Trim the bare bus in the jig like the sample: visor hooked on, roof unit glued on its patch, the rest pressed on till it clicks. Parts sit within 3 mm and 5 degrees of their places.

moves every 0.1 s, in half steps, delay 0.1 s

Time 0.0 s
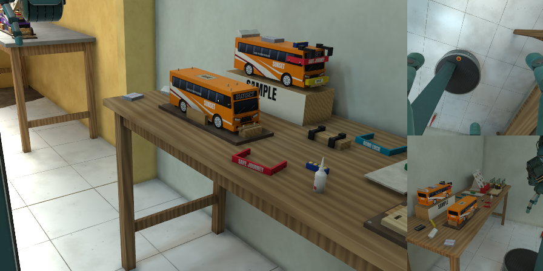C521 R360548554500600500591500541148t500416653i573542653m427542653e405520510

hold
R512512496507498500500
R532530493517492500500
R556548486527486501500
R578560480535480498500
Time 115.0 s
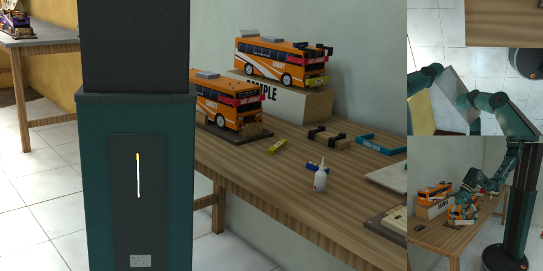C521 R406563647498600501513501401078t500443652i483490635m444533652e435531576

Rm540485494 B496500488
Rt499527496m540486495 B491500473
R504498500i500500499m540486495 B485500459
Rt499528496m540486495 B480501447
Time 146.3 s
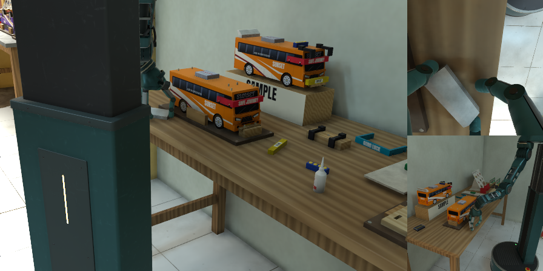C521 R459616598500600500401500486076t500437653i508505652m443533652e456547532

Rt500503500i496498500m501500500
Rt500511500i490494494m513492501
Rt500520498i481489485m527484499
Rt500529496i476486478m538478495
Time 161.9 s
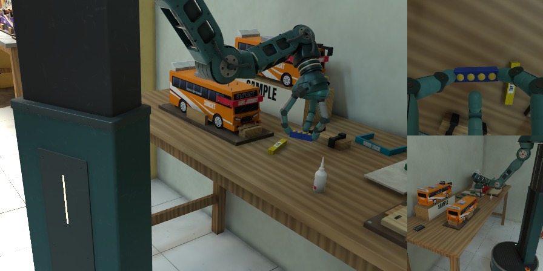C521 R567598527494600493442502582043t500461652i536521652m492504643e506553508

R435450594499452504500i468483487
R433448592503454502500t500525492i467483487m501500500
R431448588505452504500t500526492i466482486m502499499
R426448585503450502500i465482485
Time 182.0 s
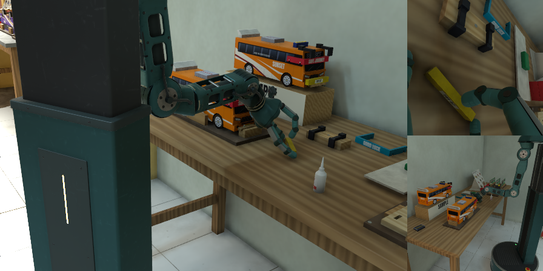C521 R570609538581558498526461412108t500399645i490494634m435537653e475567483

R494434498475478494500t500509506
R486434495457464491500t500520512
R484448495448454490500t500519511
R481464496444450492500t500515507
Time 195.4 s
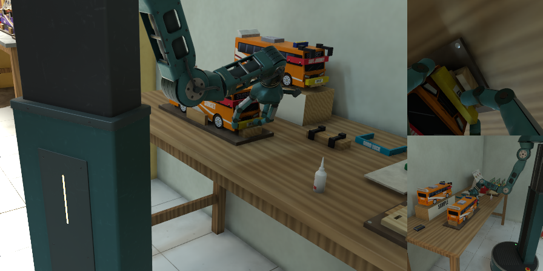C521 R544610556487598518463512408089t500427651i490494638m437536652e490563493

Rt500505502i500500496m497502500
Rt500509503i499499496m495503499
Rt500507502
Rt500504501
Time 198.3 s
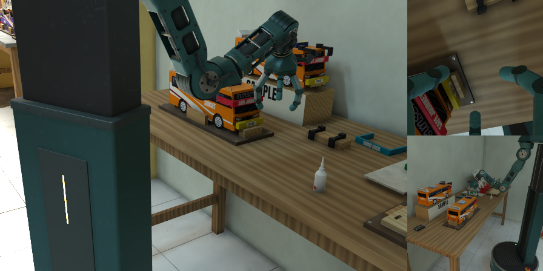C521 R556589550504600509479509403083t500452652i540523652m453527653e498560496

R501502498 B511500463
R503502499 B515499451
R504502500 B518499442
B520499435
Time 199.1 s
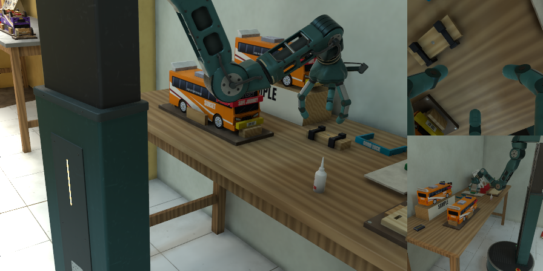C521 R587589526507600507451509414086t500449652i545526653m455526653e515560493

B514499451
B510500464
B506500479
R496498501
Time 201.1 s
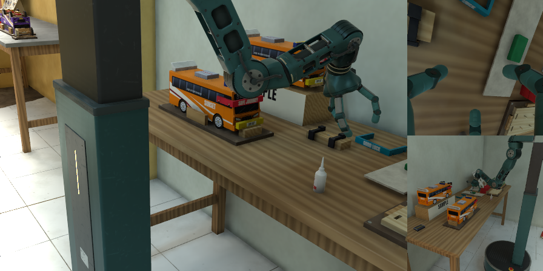C521 R603594519541589483539465415086t500449652i545526653m455526653e526558497

R505512519470428487500
R506512517470430487500
R508510515471430490500
R508510513471428492500
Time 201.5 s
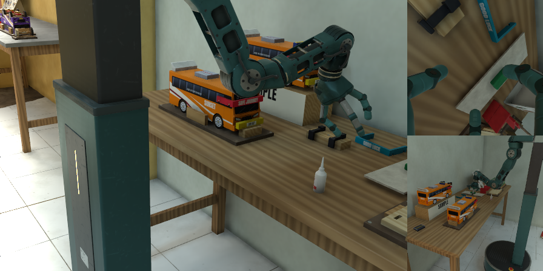C521 R604597524558581490570444456086t500449652i545526653m455526653e524559500

R508510513471428494500
R506510513471428494500
R508506515470428496500
R506504517468428497500
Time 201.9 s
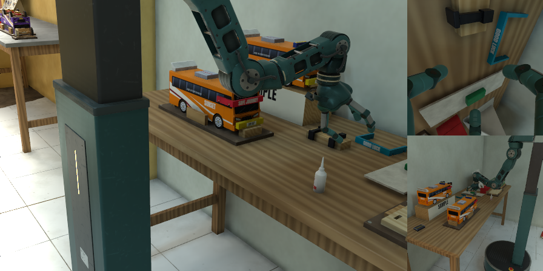C521 R606599527564577506576436510086t500449652i545526653m455526653e523559501

R505502519468428499500
R505500521469428501500
R503498523469428503500
R500496526467428505500
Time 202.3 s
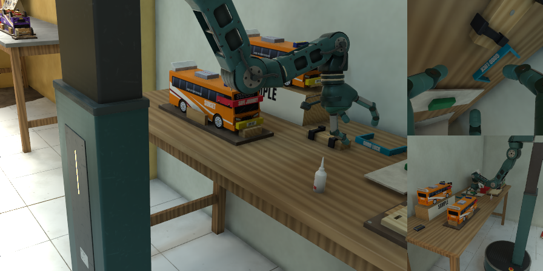C521 R607599531557580521556444562086t500449652i545526653m455526653e525557503

R500492526465430505500
R498490526465430507500
R496486526464432509500
R496486524462434510500
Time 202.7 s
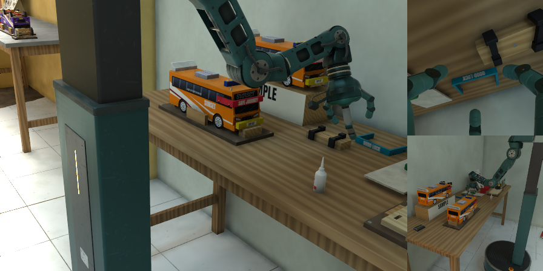C521 R607598537540588526515466593086t500449652i545526653m455526653e529554508

R497486520460434510500
R497484518458436510500
R498488514460442510500
R499496510464450511500
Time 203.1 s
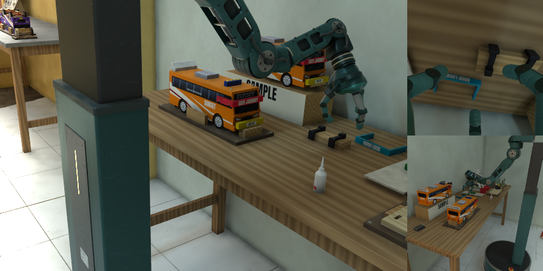C521 R606595541522597513468494595086t500449652i545526653m455526653e532550515

R499512508474464508500
R499524504483478504500
R498518502492490501500
R498506500
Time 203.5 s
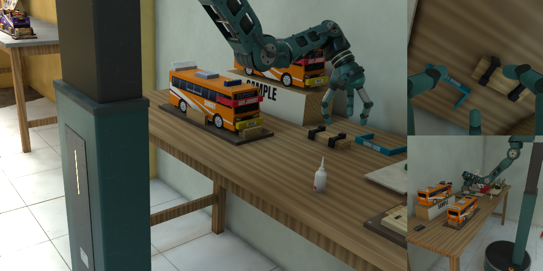C521 R605597542514599498443510581086t500449652i545526653m455526653e533547519

hold
hold
R500512500
R500526500
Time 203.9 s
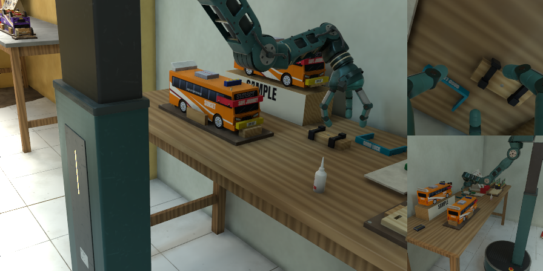C521 R605598542514599497442511581086t500449652i545526653m455526653e533547519

R500534500500498502500
R500536500
R500536500
R500534500
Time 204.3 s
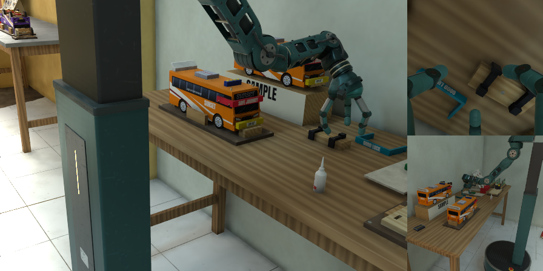C521 R605605542513599497441510580086t500449652i545526653m455526653e533547519

R500526500
R500518500
hold
hold
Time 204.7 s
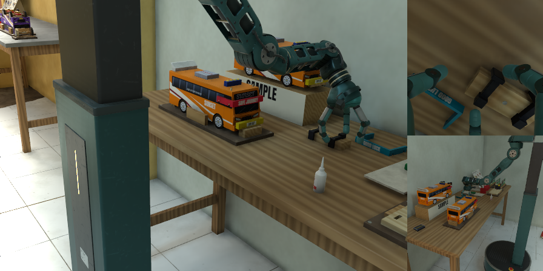C521 R605611542513599497441510580086t500449652i545526653m455526653e534547520

hold
R498500500
Rt500503500i498499500m502499500
Rt500508500i493496500m507496500
Rt500512500i490494500m510494500
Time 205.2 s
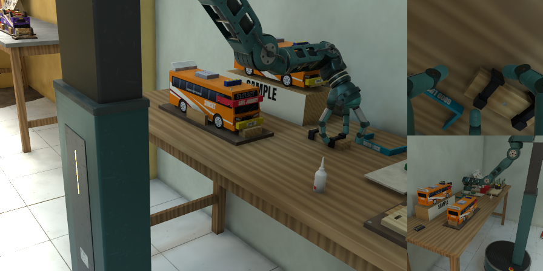C521 R605611542514599497441510580084t500450653i544525653m456525653e533547519

Rt500512500i490494500m510494500
Rt500510500i490494500m510494500
Rt500503499i493496498m507496498
Rt500509496i483490494m517490494
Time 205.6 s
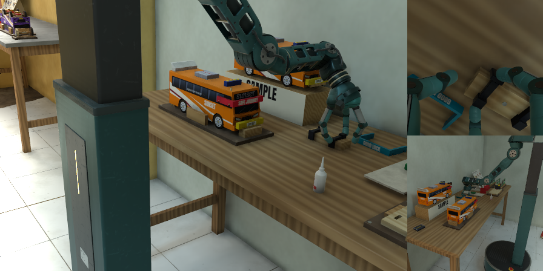C521 R605611542514599497441510580063t500465653i536521653m464521653e533547519

Rt500516493i472484488m528484488
Rt500517493i470483487m530483487
Rt500509497
R500500500t500502500
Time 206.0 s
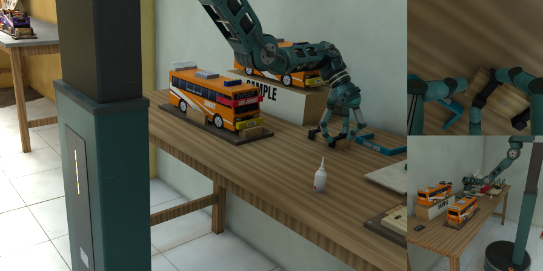C521 R605611542514599497441510580050t500482645i535520652m465520652e533547519

Rt500499501i471483488m528484488
Rt500498501i472484489m527484489
Rt500498501i473485490m526485490
Rt500498501i474485490m525485490
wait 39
R498474502502498500500
R493448507500492500500
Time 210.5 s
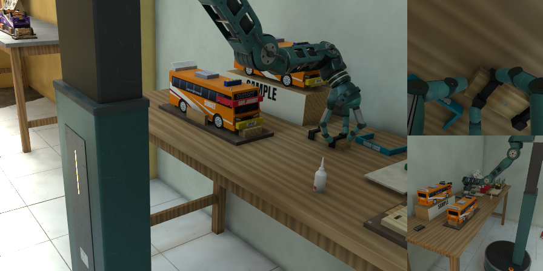C521 R605611542514599497441510580052t500479647i536520652m465520652e534547519

R468438523498472502500
R439440541495450503500
R416444550495436503500m526485490
R407448555495428503500
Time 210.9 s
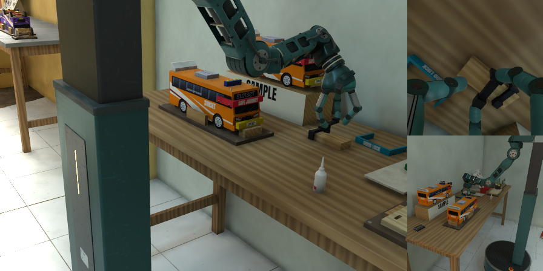C521 R598599547513599499426510566052t500479647i535520652m465520652e527552518

R404446556499424504500
R404444556501424504500
R405444554500426502500
R403444552498424500500
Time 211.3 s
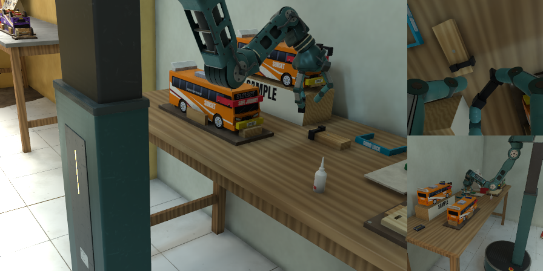C521 R578587559511599504402510518052t500479647i536520652m465520652e514558515

R403440552500424502500
R407440553502428502500
R418458546504434503500
R434484536504442501500
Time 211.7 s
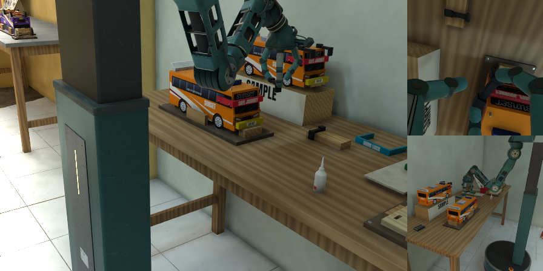C521 R557574570508599509407510464052t500479647i536520652m465520652e508560516

R460514522504464501500
R482532509502486502500
R496526501
R500510500
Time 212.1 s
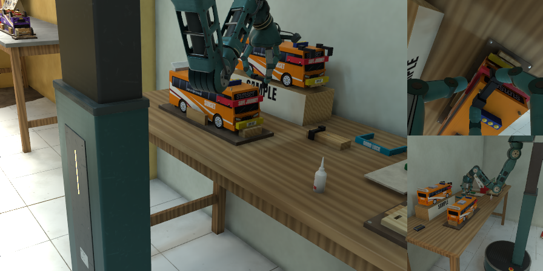C521 R548575575505599512421511440052t500479647i536520652m465520652e505561514

hold
hold
R500500500
R500504502502500500500
R500508502504500501500
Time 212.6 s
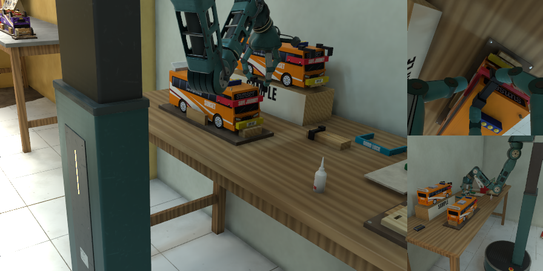C521 R547576575504599512421511440052t500479647i536520652m465520652e504562513

R500510502
R500510500
R500508500
R500506500
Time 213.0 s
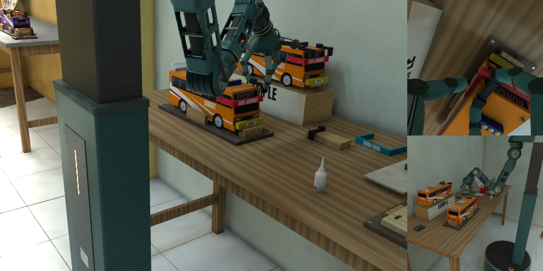C521 R547578576504599514421511440052t500479647i536520652m465520652e504562512

R500506500
R500506500
R500506500
R500506500
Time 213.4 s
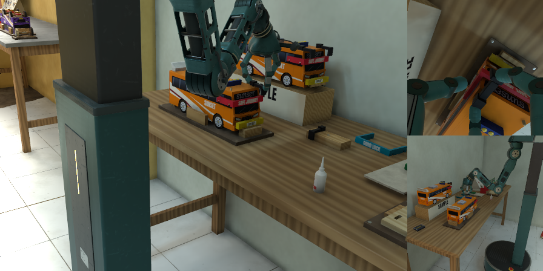C521 R547580576504599514421511440052t500479647i536520652m465520652e503563511

R500506500
R500506500
R500508500
R500510500
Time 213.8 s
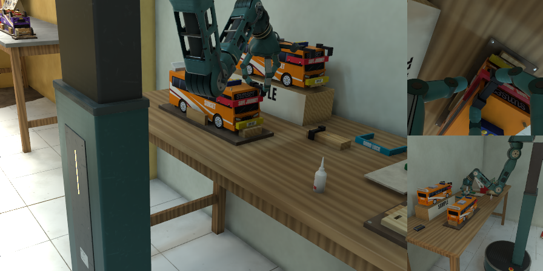C521 R547580576504599514421512440052t500479647i535520652m465520652e503563511

R500510500
R500512500
R500514500
R500516500i473485490
R500518500t500501500
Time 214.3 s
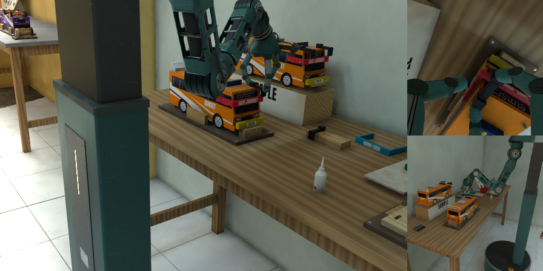C521 R547581576504599514421512440052t500479647i535520652m465520652e503563510

R502502502
Rt500501499
Rm527485490
R500502500
hold
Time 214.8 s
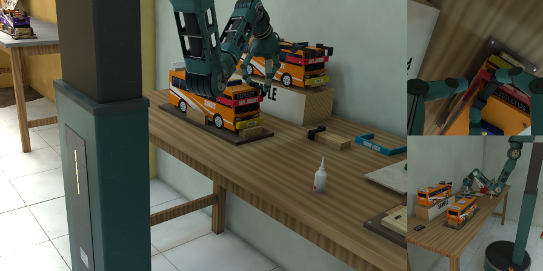C521 R548581576504599513421511440051t500480646i535520652m465520652e503563511

hold
Rt500476507i508504500m492505500
Ri513507501m487507501
Rt500477504i514508501m486508501
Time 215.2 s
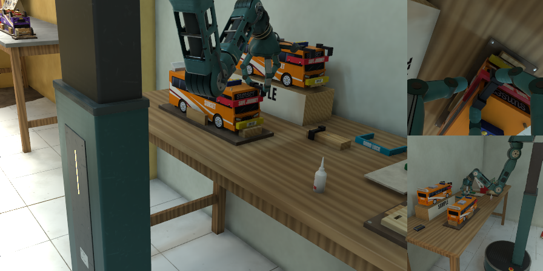C521 R547581576504599514421511440056t500474649i536521652m464521652e503563511

Rt500486500i512507499m485508500
R498502500i502501499m486508499
Ri497498500
Rm496502499
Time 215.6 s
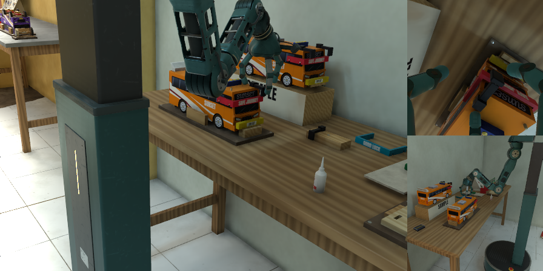C521 R548581576504599514421512440093t500449652i550529652m451528652e503563510

Ri497498500m501500499
Rm506497499
Rm509495499
Rm511494500
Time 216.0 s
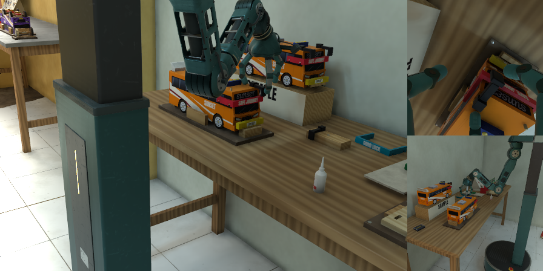C521 R548581576504599514421511440090t500448652i545526652m452527651e503563510

Rm503498501
R502496498m498501501
R502476498m493504501
R508456499502502500500m493504501
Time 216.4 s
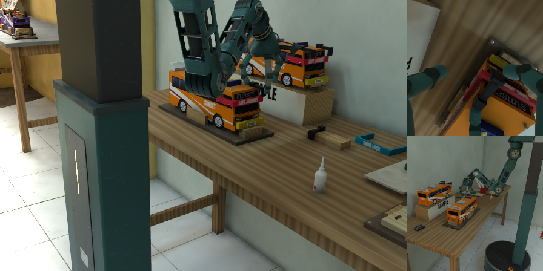C521 R547581576504599514421511440085t500448652i545526652m459524652e503563510

R539468496501516504500m497502500
R574494491501530506500m501500500
R596524482501536508500
R601548475501536508500
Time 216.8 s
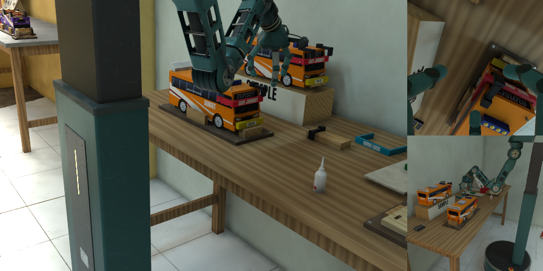C521 R556575575503599514414510450089t500448652i545526652m454527652e508560515

R597564472499536506500
R593568474499534504500
R583558474502530502500
R572546477504526501500
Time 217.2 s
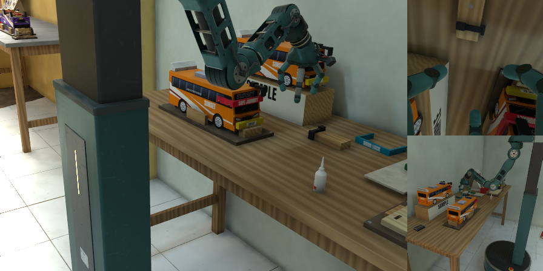C521 R577588569501599514403504474088t500448652i545526652m455526652e516558514

R545542485502518500500
R517540494
R502526500
hold
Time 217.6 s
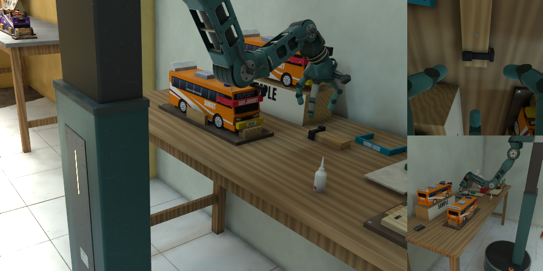C521 R587597566501599515401503487088t500448652i545526652m455526652e520557514

hold
R498500500
R500502500
R500512500500502500500
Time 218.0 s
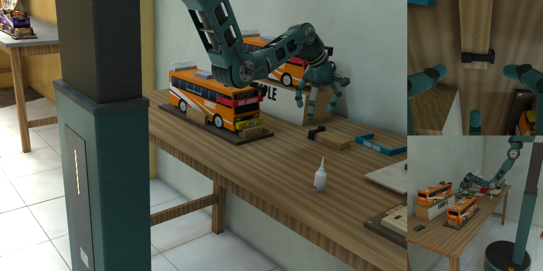C521 R587598566502599515401503487088t500448652i545526652m455526652e520557513

R500522500
R500532498
R500538498498502500500
R500538500
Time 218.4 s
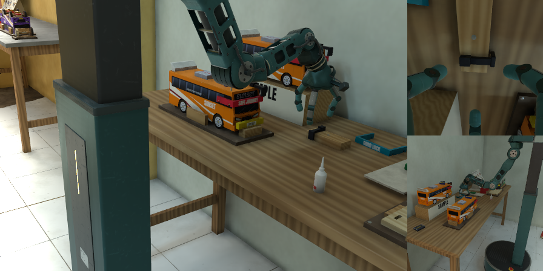C521 R587603566502599515401503488088t500448652i545526652m455526652e519557513

R500532500
R500526500
R500518500
R500508500
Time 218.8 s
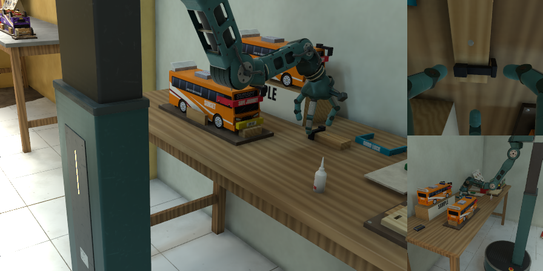C521 R587610566502599514401503489088t500448652i545526652m455526652e519558513

hold
hold
Rt500506500i495497500m505497500
Rt500511500i490494500m510494500
Rt500512500i489494500m510494500
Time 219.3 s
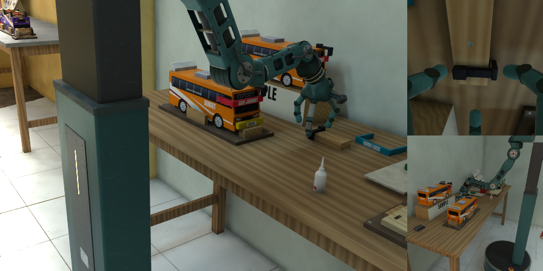C521 R587611566502599514401503489085t500449652i544526652m456525652e519558513

Rt500512500i490494500m510494500
Rt500503499i496498499m504498499
Rt500511497i484491496m514492496
Rt500520493i473484490m523487490
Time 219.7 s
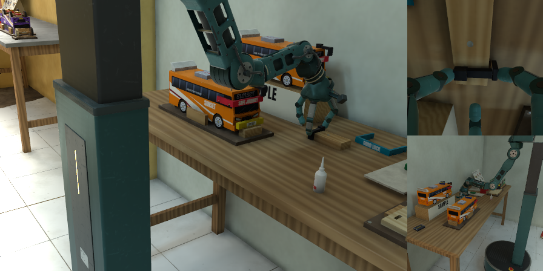C521 R587611566502599514401503489065t500459653i537522653m467519652e519558513

Rt500524492i470483488m524486489
Rt500527491i467481486m518490491
Rm507496497
Rt500526492m501499501
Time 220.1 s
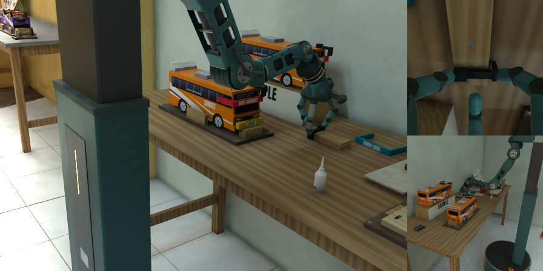C521 R587611566502599514401503489044t500460652i536521652m492505642e519558513

hold
R498496500
R496474499504506503500
R490452499509514507500
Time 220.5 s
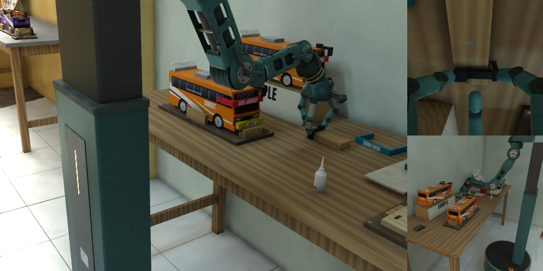C521 R587610566502599514401503489043t500461652i536521652m493504643e519558513

R480450497517530519500
R468462497526544530500
R464470497531556537500
R464474497532560539500
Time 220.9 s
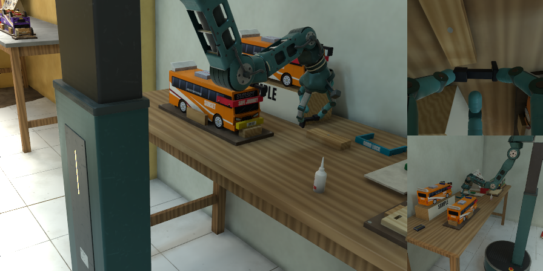C521 R581600566492595530402487515043t500461652i536521652m493504643e519558511

R468476497531562537500
R472476496527564536500
R477476494527564536500
R481476493527564534500
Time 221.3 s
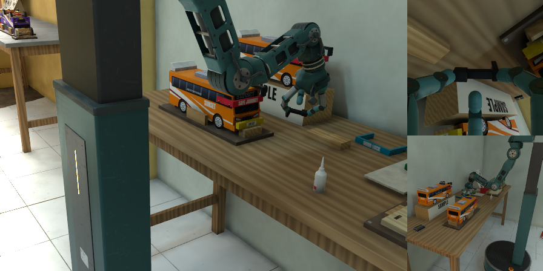C521 R575594566488582556426455551043t500461652i536521652m493504643e517560507

R483474489525566534500
R486474488523568534500
R486474486523568532500
R485474481526568530500
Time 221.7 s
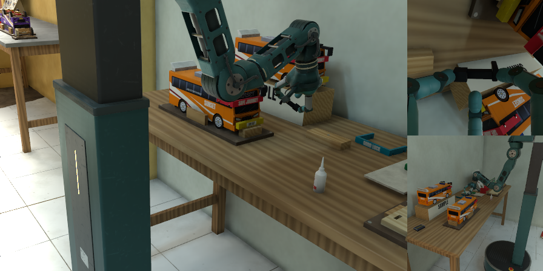C521 R571588564503568573472430566043t500461652i536521652m493504643e513562502

R485472481526568528500
R483470481528568529500
R479468481528568527500i466482486
R474468482528566529500i466482486
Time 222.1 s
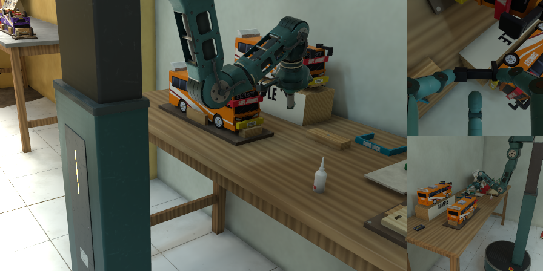C521 R568582560530556577520417552043t500461652i536521652m493504643e505565496

R472468488529564533500i466482486
R469470493529564535500i466482486
R466474497527560536500i466482486
R465478501524556540500i466482486
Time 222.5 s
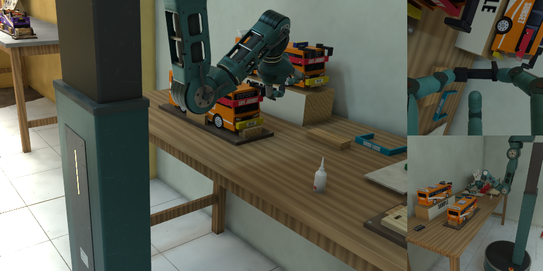C521 R562575557553551568557420516043t500461652i536521652m493504643e496567491

R465484503520556543500i466482486
R465492503515554547500i466482486
R465496501513554548500i466482486
R466498499511554550500i466483486
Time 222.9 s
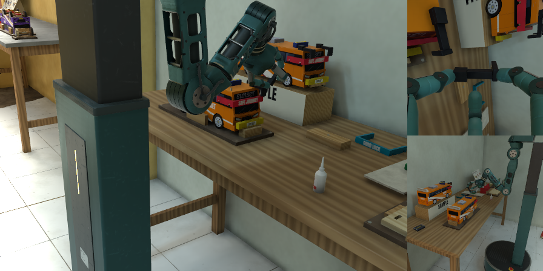C521 R555572557560562551579443477043t500461652i536521652m493504643e493567491

R464500497508556554500i466483486
R464502495506556555500i466483486
R460500494502556555500i466483486
R456498493500556555500i466483486
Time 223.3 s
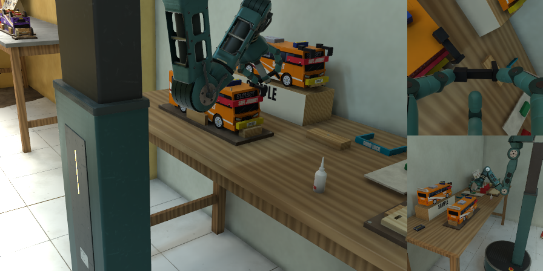C521 R546573556549582531577477441043t500461652i536521652m493504643e496567494

R452496495500556555500i466483486
R450494498498556556500i466483486
R445492502495556558500i466483486
R445490506494556556500i466483486
